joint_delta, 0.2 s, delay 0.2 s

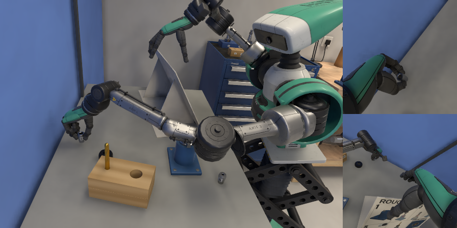R joints 133 15 -81 89 -96 97 -107, 494 52 1151, 0 0 -100, 100 0 0, 96, tips 15 -12 123, 21 106 124, 4 106 125, -13 107 122, -28 104 102. L joints 88 28 -60 54 59 -65 12, 750 212 890, 0 0 -100, -98 17 0, 14, tips 16 -31 124, 24 -60 125, 7 -59 125, -10 -41 57, -22 -41 52. Torso joints 177. Base. Camera 438 857 1392, 2 -87 -50, -99 -9 11

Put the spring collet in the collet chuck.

L525495509495504471495486t501483495i498509497m499509496r499499499l500499499
